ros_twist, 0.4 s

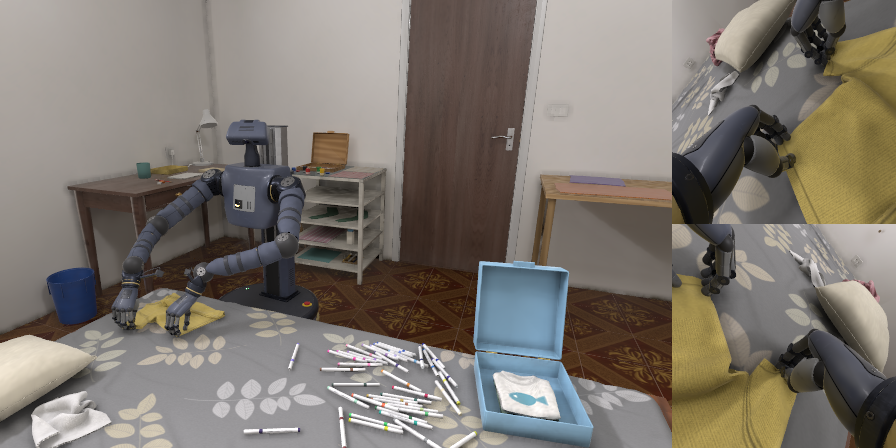R 677 -79 14, 1 0 -100, 85 53 1, 0, tips 13 51 119, 21 53 124, 3 56 125, -12 50 121, -28 53 109. L 614 98 16, 0 0 -100, -95 30 0, 21, tips 15 -29 124, 21 -65 125, 4 -65 125, -12 -65 122, -28 -67 109. Base. Camera 1508 1233 791, -84 -46 -28, -48 88 0

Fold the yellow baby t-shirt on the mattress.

right_twist: {linear: {x: 0.000, y: 0.000, z: 0.000}, angular: {x: 0.00, y: 0.00, z: 0.00}}
right_gripper: {position: 0.000}
right_thumb: {thumb_x: 0.000, thumb_y: 0.000, thumb_z: 0.000}
right_index: {index_x: 0.000, index_y: 0.000, index_z: 0.000}
right_middle: {middle_x: 0.000, middle_y: 0.000, middle_z: 0.000}
right_ring: {ring_x: 0.000, ring_y: 0.000, ring_z: 0.000}
right_little: {little_x: 0.000, little_y: 0.000, little_z: 0.000}
left_twist: {linear: {x: 0.000, y: 0.000, z: -0.004}, angular: {x: 0.00, y: 0.00, z: 0.00}}
left_gripper: {position: 0.000}
left_thumb: {thumb_x: 0.003, thumb_y: -0.049, thumb_z: -0.014}
left_index: {index_x: -0.002, index_y: 0.029, index_z: -0.007}
left_middle: {middle_x: 0.000, middle_y: 0.015, middle_z: -0.004}
left_ring: {ring_x: 0.000, ring_y: 0.004, ring_z: 0.000}
left_little: {little_x: 0.000, little_y: 0.000, little_z: 0.000}
cmd_vel: {linear: {x: 0.000, y: 0.000}, angular: {z: 0.000}}
